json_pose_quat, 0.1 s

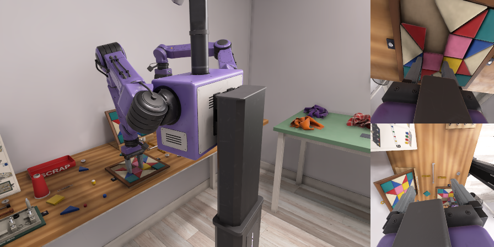R 510 -301 333, 0 0 -100, -100 -1 0, 94. L 396 69 30, 0 0 -100, -15 -99 0, 52. Base. Camera -400 662 577, 59 -74 -33, -79 -61 -5
{"right": {"position": [0.510, -0.301, 0.333], "rotation": [0.001, 0.710, -0.704, 0.001], "gripper": 0.094}, "left": {"position": [0.396, 0.069, 0.030], "rotation": [0.000, -0.997, 0.074, 0.001], "gripper": 0.052}, "base": [0.000, 0.000, 0.000]}

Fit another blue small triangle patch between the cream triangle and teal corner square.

{"left": {"position": [0.396, 0.070, 0.038]}}
